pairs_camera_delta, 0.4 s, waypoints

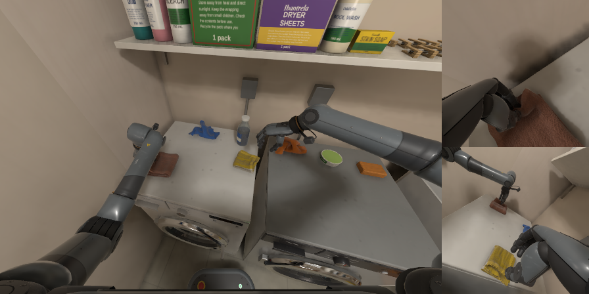R 196 -1 631, -11 68 73, -89 -40 24, 31, tips 17 23 124, 26 71 125, 6 71 124, -15 71 121. L -350 63 761, 32 65 69, 92 -4 -38, 0, tips 18 -43 121, 25 -59 125, 6 -58 124, -13 -53 121. Base. Head 0 46. Camera 1477, 0 -70 -72

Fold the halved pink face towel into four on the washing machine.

R: position x=+0 y=+0 z=+0 thumb thumb_x=+0 thumb_y=+0 thumb_z=+0 index index_x=+0 index_y=-1 index_z=+0 middle middle_x=+0 middle_y=-1 middle_z=+0 ring ring_x=+1 ring_y=-1 ring_z=+0 | L: position x=-7 y=-2 z=-1 rotation rx=+0.0 ry=-0.4 rz=+0.3 grip=+24 thumb thumb_x=-1 thumb_y=+19 thumb_z=+2 index index_x=+1 index_y=-10 index_z=-1 middle middle_x=+0 middle_y=-11 middle_z=+0 ring ring_x=-1 ring_y=-12 ring_z=+0 | base forward=+0 left=+0 turn_left=+0.0
